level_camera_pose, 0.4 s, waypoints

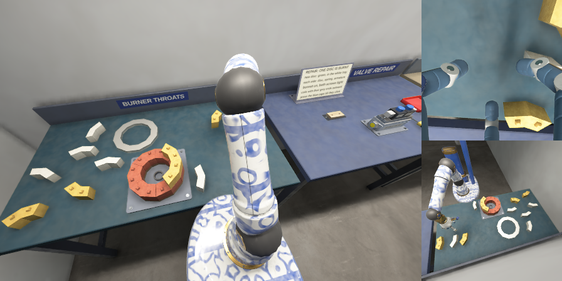R 124 546 561, 0 100 0, 20 0 98, 63, tips 0 -39 146, 35 20 147, -34 20 147. Base. Camera 653, 0 78 62, 100 0 0
R531637390500600500520500598063t500500500i500500500m500500500 B500500500

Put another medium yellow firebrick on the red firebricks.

R558643420501600500537500593063i500501500
